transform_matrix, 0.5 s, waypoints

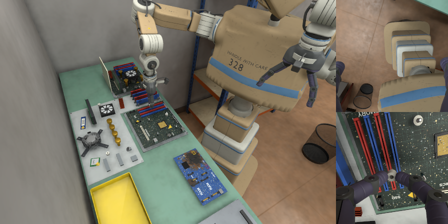R 364 -331 70, 0 -1 -100, 60 80 0, 8, tips 0 -13 146, 0 12 146. L 279 152 352, 0 0 -100, 0 -100 0, 126, tips 0 75 146, 0 -74 147. Base. Camera 867 159 719, -56 -43 -71, -63 78 3
right matrix: -0.797 0.604 0.003 0.364 0.604 0.797 -0.006 -0.331 -0.006 -0.003 -1.000 0.070; gripper: 0.008; thumb: 0.000 -0.013 0.146; index: 0.000 0.012 0.146
left matrix: 1.000 -0.001 -0.001 0.279 -0.001 -1.000 0.003 0.152 -0.001 -0.003 -1.000 0.352; gripper: 0.126; thumb: 0.000 0.075 0.146; index: 0.000 -0.074 0.147
base: 0.000 0.000 0.000

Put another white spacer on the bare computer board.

right matrix: -0.904 0.428 -0.001 0.365 0.428 0.904 -0.001 -0.196 0.000 -0.001 -1.000 0.068; gripper: 0.000; thumb: 0.000 -0.006 0.143; index: 0.000 0.001 0.141
left matrix: 1.000 -0.001 -0.001 0.279 -0.001 -1.000 0.002 0.153 -0.001 -0.002 -1.000 0.352
